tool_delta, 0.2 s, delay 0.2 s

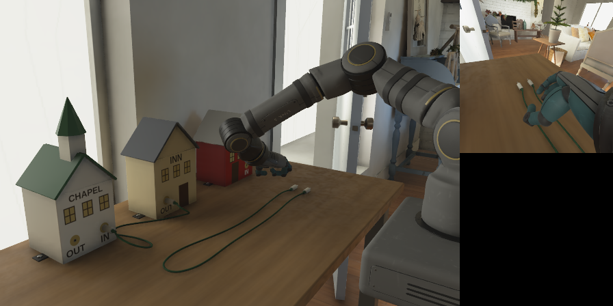R 113 350 1034, -3 79 62, 100 0 4, 15, tips 14 20 90, 14 59 91, 5 37 62. Base. Camera 1181, 0 27 96, 100 0 0

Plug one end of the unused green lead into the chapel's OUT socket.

R510540534472500535501t500500500i500500500m500500500 B500500500
